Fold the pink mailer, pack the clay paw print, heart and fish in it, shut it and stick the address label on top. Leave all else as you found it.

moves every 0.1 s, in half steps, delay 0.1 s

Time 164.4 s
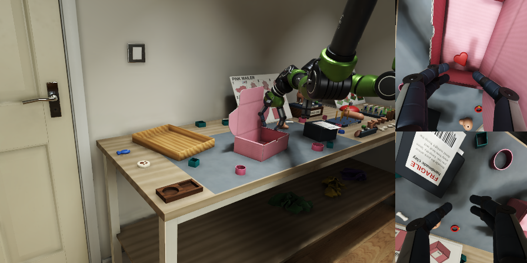C519 R637593585500600500459500409032t500475646i512524646m488524647e676541496 L585598552500600500420500559043t500530646i512470647m488471647e597535455

Re497538503 L501498498e501538502
Re497544505 Le499544502
Re495548505 Le499550504
Re496552507 Le502554506
Re494554510 Le500554506
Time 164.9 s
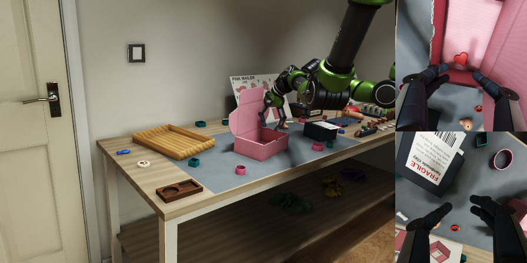C519 R636593585500600500459500409032t500475646i512524646m488524647e675548496 L585598552500600500420500559043t500530646i512470647m488471647e597542455

Re492554510 Le500554506
Re493552512 L499498498e498552509
Re493548512 Le499548511
Re493544512 Le499542511
Re493538512 Le498536509
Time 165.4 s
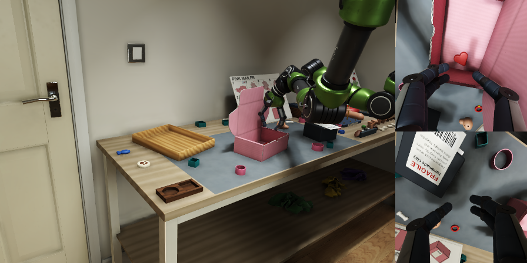C519 R636593585500600500459500409032t500475646i512524646m488524647e674559498 L585598552500600500420500559043t500530646i512470647m488471647e597553455

R501500496e494532508 L499500498e500530508
Re496524507 Le500522506
hold
R499500498
hold
